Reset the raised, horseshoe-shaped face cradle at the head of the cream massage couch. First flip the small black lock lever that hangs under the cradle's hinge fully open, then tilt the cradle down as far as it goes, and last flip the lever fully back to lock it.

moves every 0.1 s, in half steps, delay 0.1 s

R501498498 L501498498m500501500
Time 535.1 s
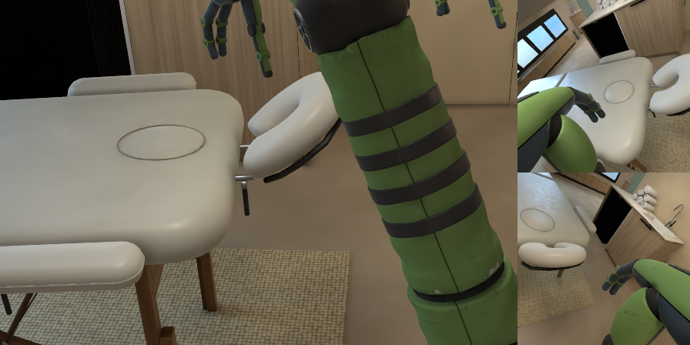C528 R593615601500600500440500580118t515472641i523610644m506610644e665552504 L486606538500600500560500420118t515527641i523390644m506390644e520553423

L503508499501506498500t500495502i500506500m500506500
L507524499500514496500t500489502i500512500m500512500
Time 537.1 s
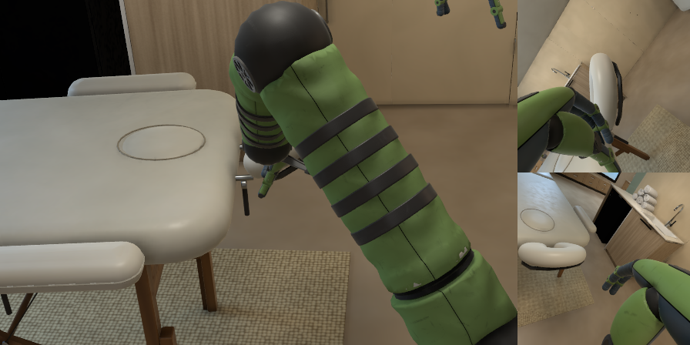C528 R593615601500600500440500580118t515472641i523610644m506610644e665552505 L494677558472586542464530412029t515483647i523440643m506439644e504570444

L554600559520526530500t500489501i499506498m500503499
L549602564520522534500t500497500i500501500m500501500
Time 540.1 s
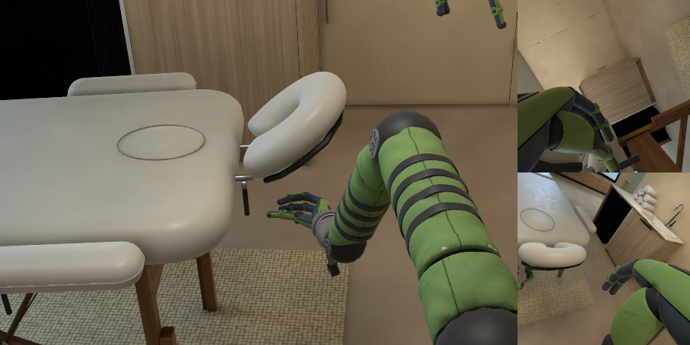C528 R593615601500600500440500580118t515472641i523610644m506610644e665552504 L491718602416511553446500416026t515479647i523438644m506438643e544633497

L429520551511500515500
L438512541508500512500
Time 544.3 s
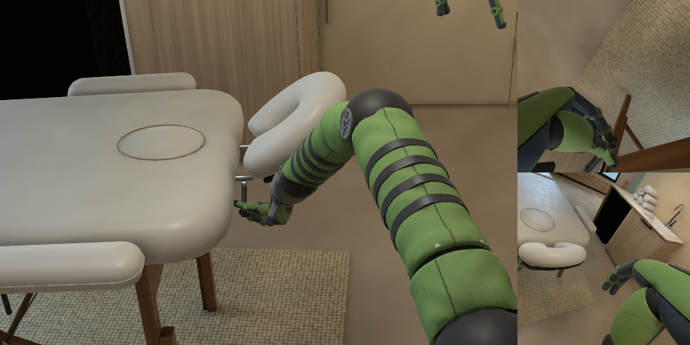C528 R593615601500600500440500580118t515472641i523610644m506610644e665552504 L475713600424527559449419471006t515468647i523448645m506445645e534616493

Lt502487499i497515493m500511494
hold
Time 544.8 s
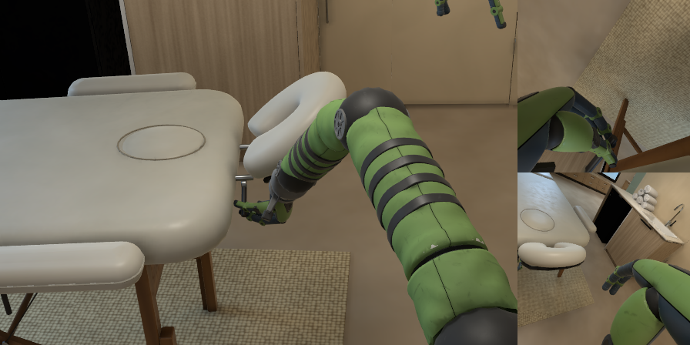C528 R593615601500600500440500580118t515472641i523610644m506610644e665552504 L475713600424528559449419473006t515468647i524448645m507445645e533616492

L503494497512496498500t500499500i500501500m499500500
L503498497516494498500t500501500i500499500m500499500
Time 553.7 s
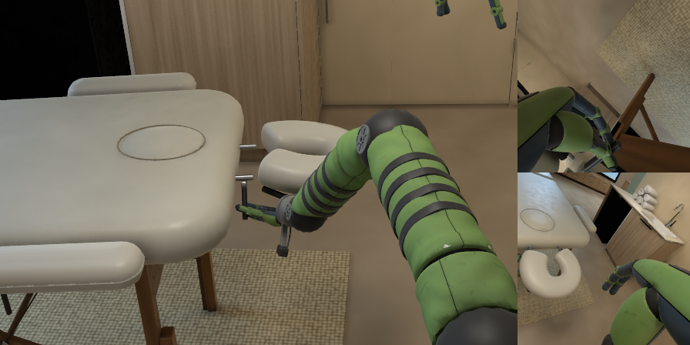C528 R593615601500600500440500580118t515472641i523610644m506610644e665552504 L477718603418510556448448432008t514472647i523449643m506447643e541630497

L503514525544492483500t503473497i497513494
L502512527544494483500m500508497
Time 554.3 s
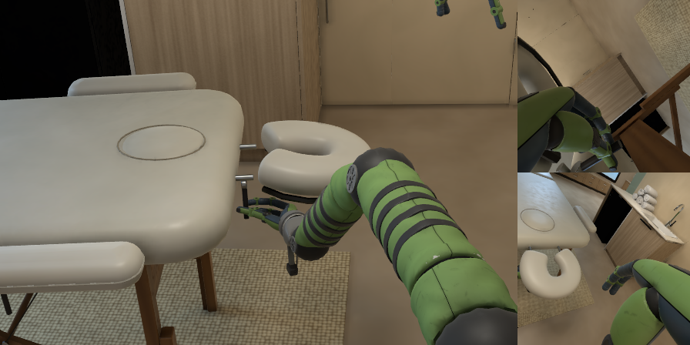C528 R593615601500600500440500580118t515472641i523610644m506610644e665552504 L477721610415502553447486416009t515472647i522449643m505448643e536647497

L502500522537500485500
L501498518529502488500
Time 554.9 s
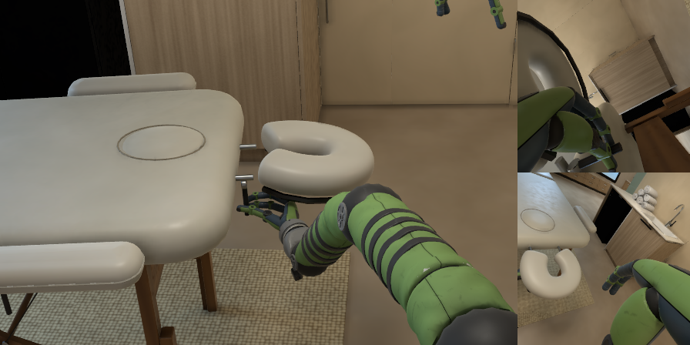C528 R593615601500600500440500580118t515472641i523610644m506610644e665552505 L477721613415498553447510416009t513473647i522451643m505448643e533657495

Lt504469496i498512493
Lt503477498i498509495m500506497
L500494504497500501500t501492500i499503499m500502499
L499494502492500503500t500500501i500499500m500499500
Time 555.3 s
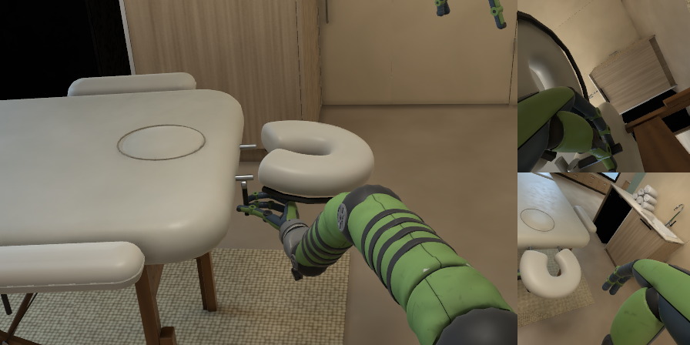C528 R593615601500600500440500580118t515472641i523610644m506610644e665552505 L477721613415498553447510416010t512474646i522451642m505449643e533657495

L500494500490500504500t500500501i501498500m500498500
L502494496490500504500t501500500i500498500m500497500
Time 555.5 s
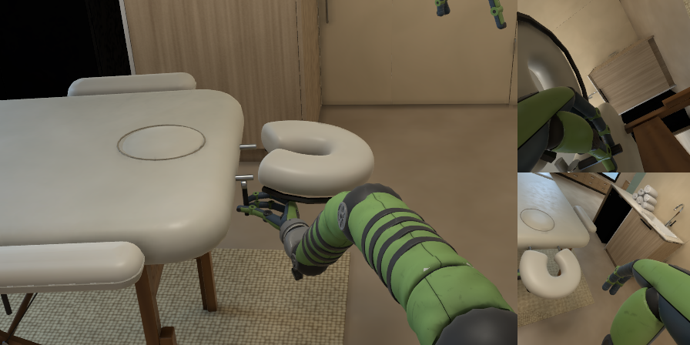C528 R594615601500600500440500580118t515472641i523610644m506610644e665552505 L477721613415499553447507415013t512477647i522450643m505448643e534656496

R500496496 L512496488t501500500i500497500m500497500
L525498476t501504500i500492501m500493501
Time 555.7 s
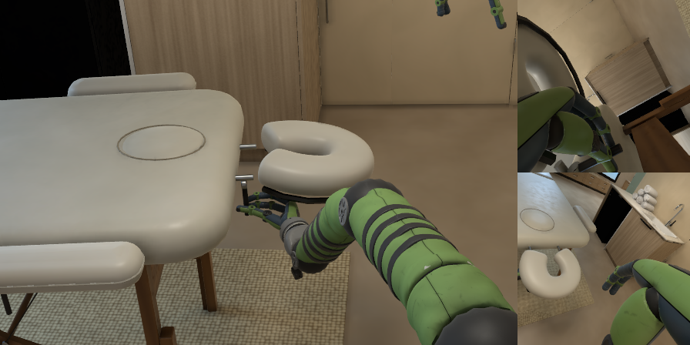C528 R593615601500600500440500580118t515472641i523610644m506610644e665552505 L477721613415499553447504415015t513478647i522449643m505446643e534654496

L545502458t501511500i501486501m500487501
L563506442498498499500t501516499i501482501m500483501
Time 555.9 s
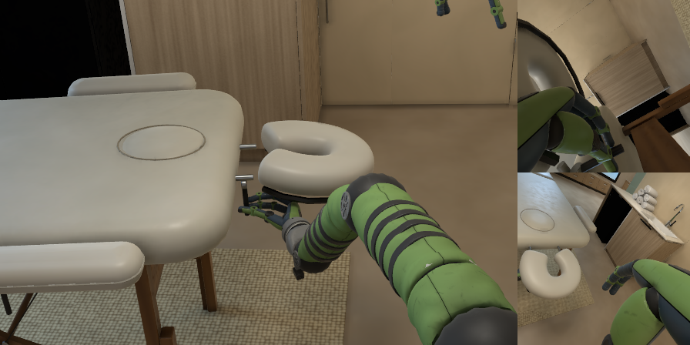C528 R593615601500600500440500580118t515472641i523610644m506610644e665552504 L480722611415499553447503415022t513480647i522443643m505442644e537650497

L579516424496496494500t501518498i501481500m500483500
L583522413494494489500t501517497i500482500m501483500
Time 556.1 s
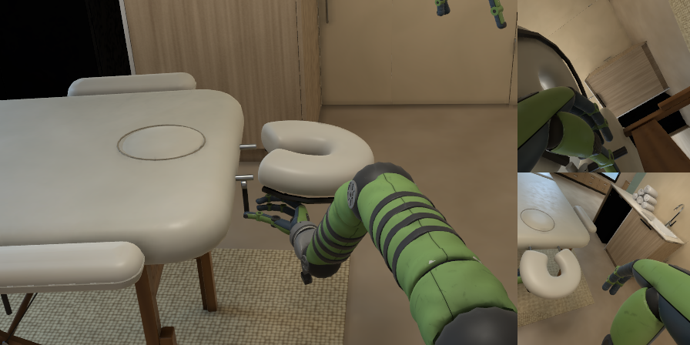C528 R593615601500600500440500580118t515472641i523610644m506610644e665552504 L486722605415500553447503415045t514490647i523431644m505430644e541645498

R499498497 L580534405489492480500t501517497i500482500m501483500e530436501
L575544403485492472500i500487500m500487500e522440498
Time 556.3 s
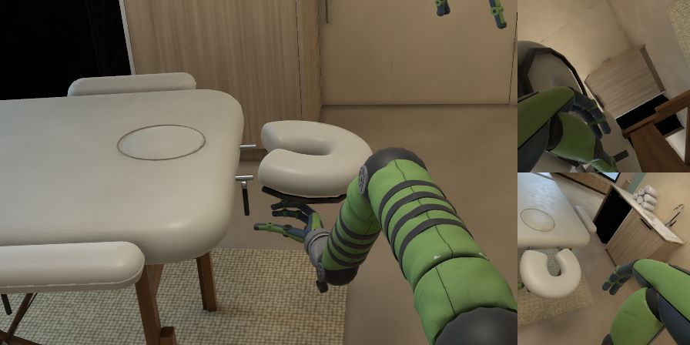C528 R594615601500600500440500580118t515472641i523610644m506610644e665552504 L493725597414504551449503414067t515501645i523419644m506419644e544639498

L569548407483492467500t500505499e510444496
L566544415483490467500
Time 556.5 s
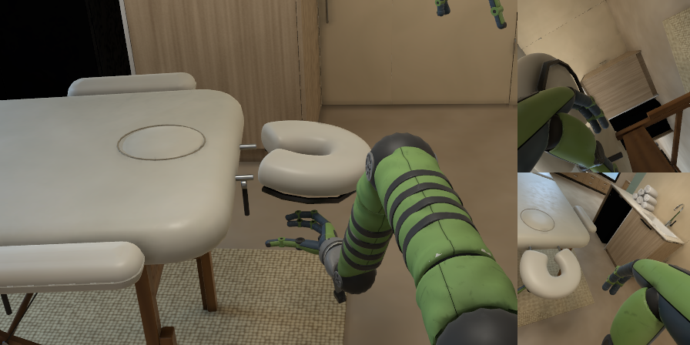C528 R593615601500600500440500580118t515472641i523610644m506610644e665552504 L499730589414514549451503413084t515509643i523410644m506411644e546634497

L552538433485490472500
L540528450488492478500
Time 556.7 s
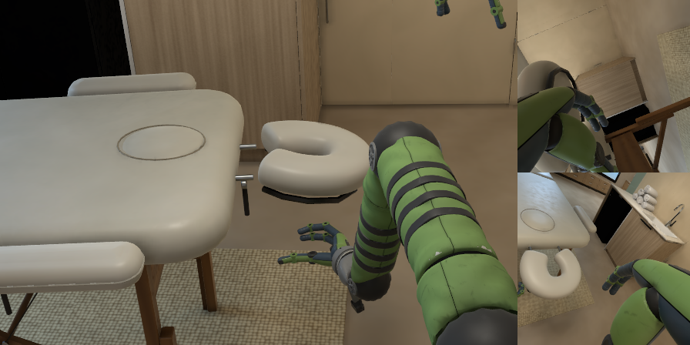C528 R593615601500600500440500580118t515472641i523610644m506610644e665552504 L505734581415525546453503412085t515509643i523409644m506409644e546630497

L522516472
L510506487
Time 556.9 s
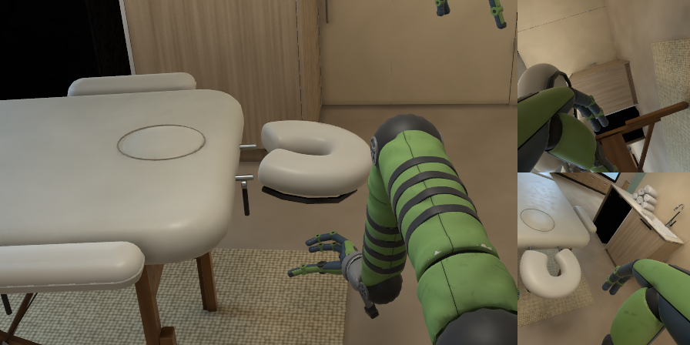C528 R593615601500600500440500580118t515472641i523610644m506610644e665552504 L508737577416532543455503411085t515509643i523409644m506409644e546628497

hold
L501498498
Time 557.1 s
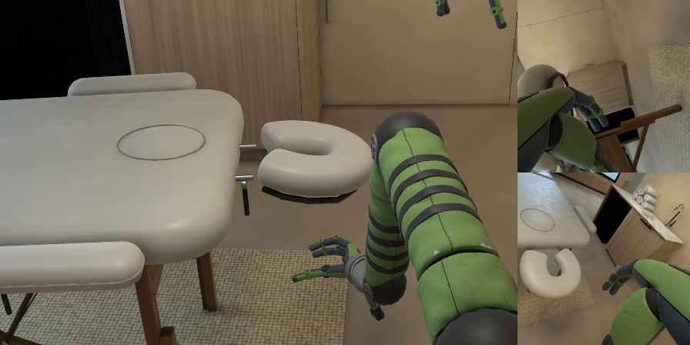C528 R593615601500600500440500580118t515472641i523610644m506610644e665552504 L509738576416533542456503410085t515509643i523409644m506409644e546628497

hold
hold
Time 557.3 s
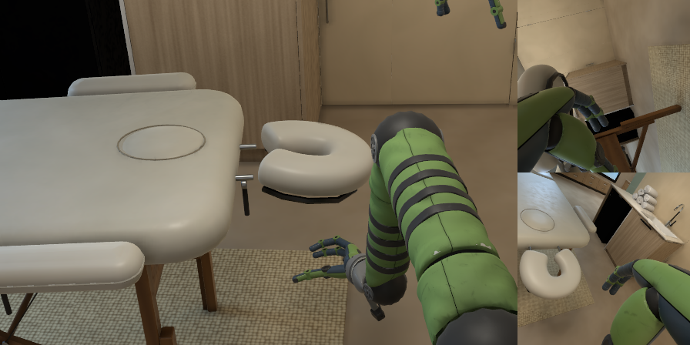C528 R593615601500600500440500580118t515472641i523610644m506610644e665552504 L509738576416533542456503410085t515509643i523409644m506409644e546628497

hold
hold
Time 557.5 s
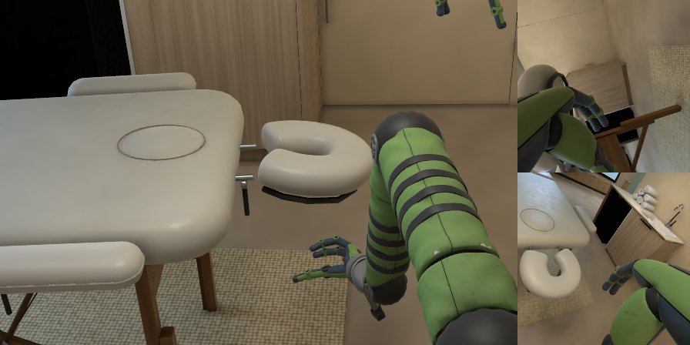C528 R593615601500600500440500580118t515472641i523610644m506610644e665552504 L509738576416533542456503410085t515509643i523409644m506409644e546628497

hold
hold
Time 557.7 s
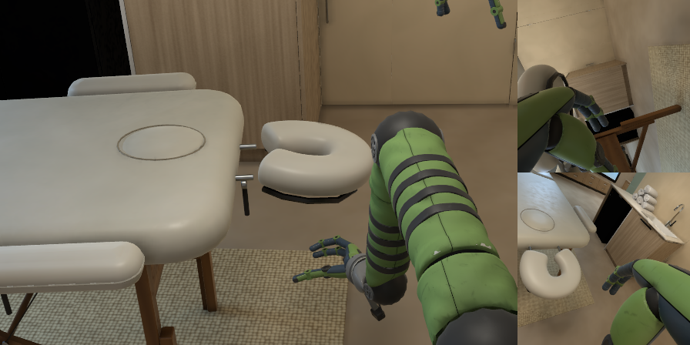C528 R593615601500600500440500580118t515472641i523610644m506610644e665552504 L509738576416533542456503410085t515509643i523409644m506409644e546628497

hold
hold
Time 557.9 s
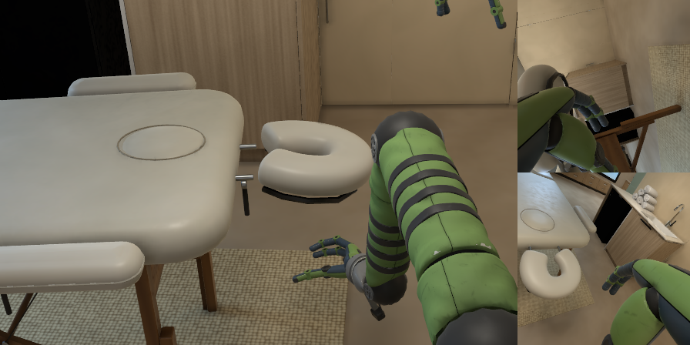C528 R593615601500600500440500580118t515472641i523610644m506610644e665552504 L509738576416533542456503410085t515509643i523409644m506409644e546628497

done
